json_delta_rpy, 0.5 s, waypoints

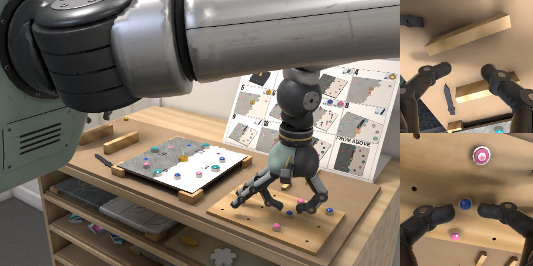R 439 -308 34, 0 0 -100, -34 94 0, 23, tips 0 -21 129, 23 103 129, 0 19 131, -23 102 129. L 494 312 92, 0 0 -100, 91 -42 0, 33, tips 0 26 145, 23 -101 131, 0 -25 147, -23 -102 129. Base. Camera -210 -577 465, 75 56 -36, 59 -80 -1

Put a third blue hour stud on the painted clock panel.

{"right": {"position": {"x": -0.5, "y": 0.5, "z": -14.4}, "rotation": {"roll": 0.1, "pitch": 0.1, "yaw": 0.0}, "grip": 0.15, "thumb": {"thumb_x": 0.0, "thumb_y": 2.0, "thumb_z": -0.5}, "index": {"index_x": 0.0, "index_y": -0.4, "index_z": 0.4}, "middle": {"middle_x": 0.0, "middle_y": -3.0, "middle_z": -0.2}, "ring": {"ring_x": 0.0, "ring_y": -0.3, "ring_z": 0.3}}, "left": {"position": {"x": 0.1, "y": -0.1, "z": -0.1}, "thumb": {"thumb_x": 0.0, "thumb_y": 0.5, "thumb_z": -0.1}, "index": {"index_x": 0.0, "index_y": -2.9, "index_z": -2.9}, "middle": {"middle_x": 0.0, "middle_y": -0.4, "middle_z": 0.0}, "ring": {"ring_x": 0.0, "ring_y": -0.6, "ring_z": 0.1}}, "base": {"forward": -0.1, "left": 0.0, "turn_left": 0.0}}
